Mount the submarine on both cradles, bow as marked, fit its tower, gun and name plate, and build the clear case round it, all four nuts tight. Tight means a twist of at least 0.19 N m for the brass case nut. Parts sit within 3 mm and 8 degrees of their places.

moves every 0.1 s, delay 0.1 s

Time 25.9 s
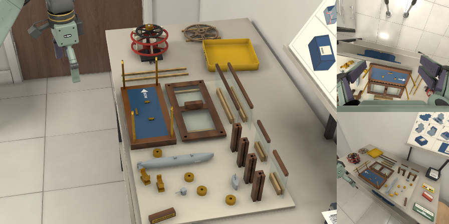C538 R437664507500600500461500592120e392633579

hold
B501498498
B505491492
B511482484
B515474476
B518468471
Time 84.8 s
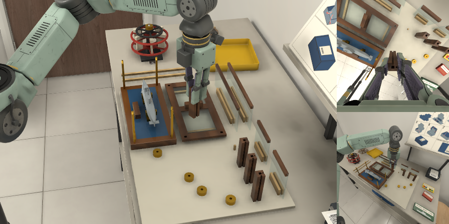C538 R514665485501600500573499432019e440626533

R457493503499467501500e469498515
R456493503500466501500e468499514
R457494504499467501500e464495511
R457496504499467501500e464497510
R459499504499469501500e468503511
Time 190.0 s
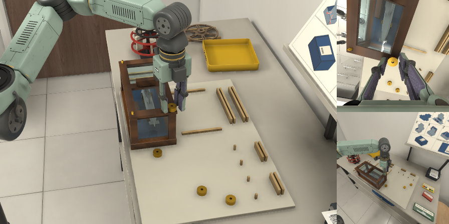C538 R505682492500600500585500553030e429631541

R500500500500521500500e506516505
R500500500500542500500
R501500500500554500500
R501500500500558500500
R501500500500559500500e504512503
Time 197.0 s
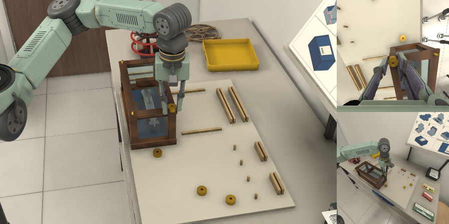C538 R505682492500600500400500501024e433642544

R500500500500518500500
R500500500500522500500
R500500500500522500500
R500500500500514500500
hold
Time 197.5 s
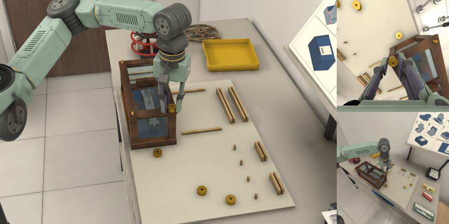C538 R505682492500600500406500533024e434643544

hold
R500500500500501500510
hold
hold
hold
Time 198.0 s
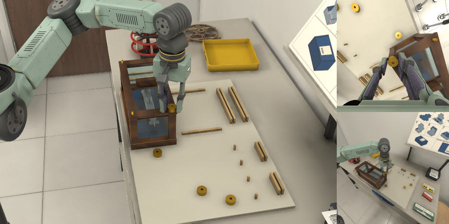C538 R505682492500600500406500534034e434643544

hold
hold
R500491499500499500500
R501483496500496500500
R505485487500486500500
R510492477500475500504
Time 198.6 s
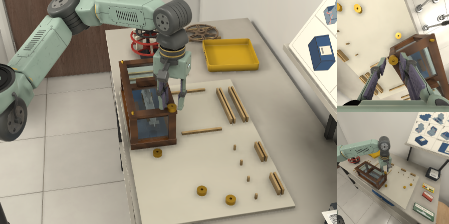C538 R505678491500600500404500529034e436639542

R512498469500466500500
R513502466500463500500
R514503465500462500500
R515505464500460500500e526496481
R514507465499461499500e527505484
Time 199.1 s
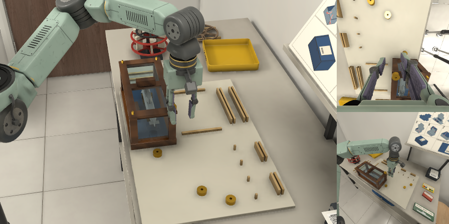C538 R513678473500600501407500464038e448631531

R514509465499461499500e527508483
R513512466500462500500e524502480
R513517467500462500500e524505480
R513525468500464499500e525514483
R511533472500468499500e522515485
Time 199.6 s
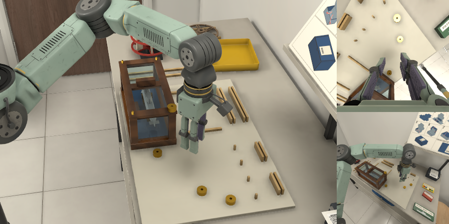C538 R520685454500600500455500411038e462636520

R508541478499475500500
R506545484499482500500
R503535493500491499500
R501524498
R500511500
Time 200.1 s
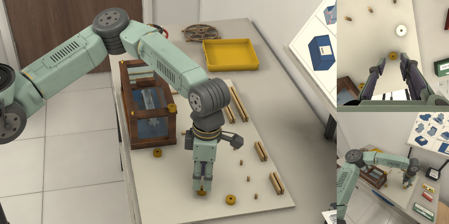C538 R524705446500600500488500401038e468642517

hold
hold
hold
R500505500
R500511500
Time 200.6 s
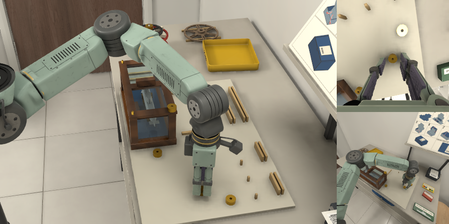C538 R524708445500600500488500401038e468643517

R500512500
R500510500
hold
hold
R500500500500500500462
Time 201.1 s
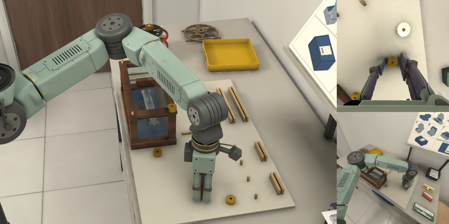C538 R524712445500600500488500401038e469645517

hold
hold
hold
hold
hold
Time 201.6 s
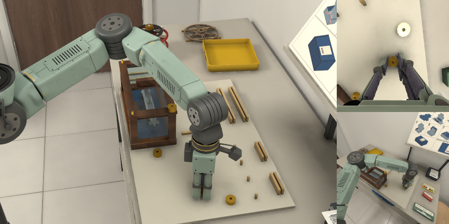C538 R524712445500600500488500401024e469645517

hold
hold
hold
hold
R499490501500498500500
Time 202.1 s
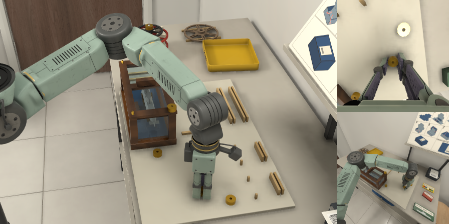C538 R524712445500600500488500401024e469645517

R496480504500495500500
R489473510500487500500
R482471517500477500500
R478472521500471500500e478494521
R476475523500468501500e477497522
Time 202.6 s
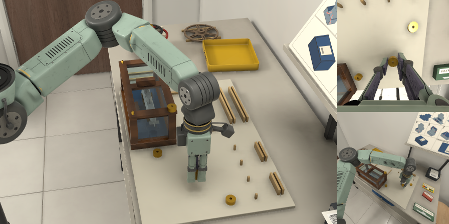C538 R517698452501600500520500402024e460638524

R475480523499467501500e476498521
R474481524500465501500e475499521
R474483524500465501500e472494518
R475484524500466501500e469488516
R475484523500466501500e472497517
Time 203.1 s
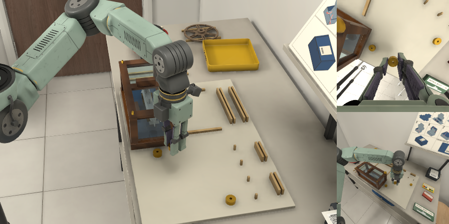C538 R503688465501600500575499434024e445635535

R475484524500466501500e470498516
R475486525500466501500e465491513
R474486524500465501500e461485510
R473486524500464501500e459486509
R475487524500466501500e466499511
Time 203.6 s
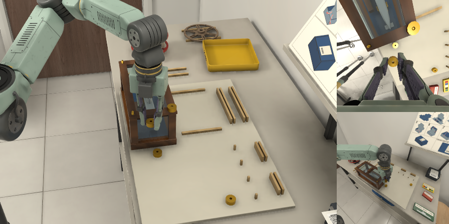C538 R488680479501600500600499494024e425630542

R476490523500468500500e468503510
R477495520500471501500e467498506
R485501513500480501500e477496502
R494505508500490501500
R499505504500496500500
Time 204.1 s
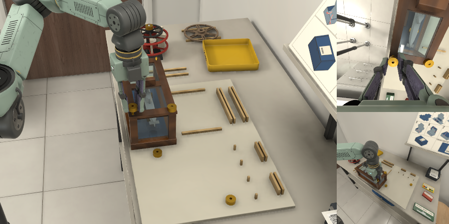C538 R479678488500600500593500538024e411630545

hold
hold
hold
hold
R500503500
R500506500
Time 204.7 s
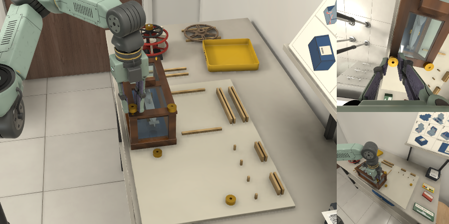C538 R479679488501600500592500538024e410631546

R500507500
R500507500
R500504500
hold
hold
R500500500
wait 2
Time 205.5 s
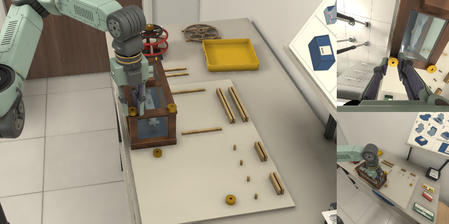C538 R479681488500600500592500538024e410631546

hold
R500501500500508500507
R500502500500519500500
R500502500500536500500
R500502500500551500500
R500502500500557500500e511522506
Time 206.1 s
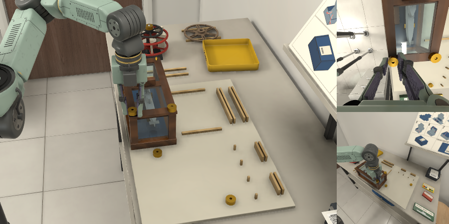C538 R479681488500600500599500489024e414639548

R500502500500560500500e506512503
R500502500500560500500e502506502
R500502500500561500500e500501500
R500502500500561500500e498496499
R500502500500559500500e499499500
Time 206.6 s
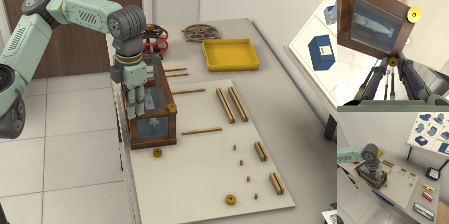C538 R479681488500600500533499406024e415641549

R500502500500559500500e501503501
R500502500500559500500e500500500
R500503500500560500500e500500500
R500503500500560500500e502503500
R500503500500560500500e501502500
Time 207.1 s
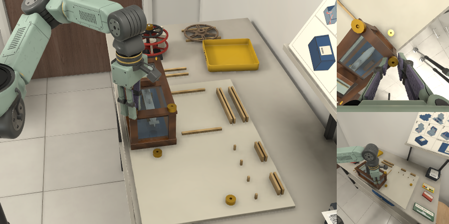C538 R479681488500600499430500429024e416641549

R500503500500560500500e499499500
R500503500500560500500e501501500
R500502500500559500500e501503501
R500502500500560500500e500500500
R500502500500559500500e501501500
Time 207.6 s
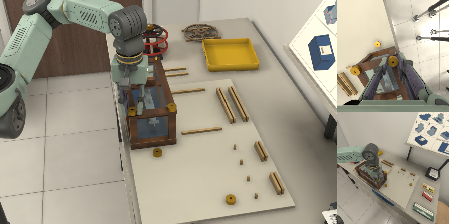C538 R479681488500600499406500533024e416641549

R500501500500559500500e500500500
R500501500500559500500e498498500
R500501500500560499500e497497500
R500501500500559499500e499501501
R500501500500560500500e502504501
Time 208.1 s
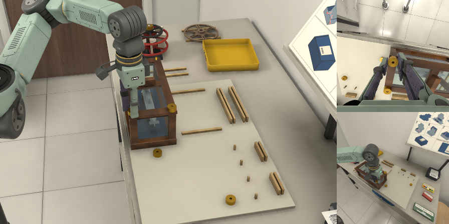C538 R479682488500600500489500599024e416641549

R500501500500556500500e506513503
R500501500500543500500
R500501500500527500500
R500501500500512500500
R500501500500504500500
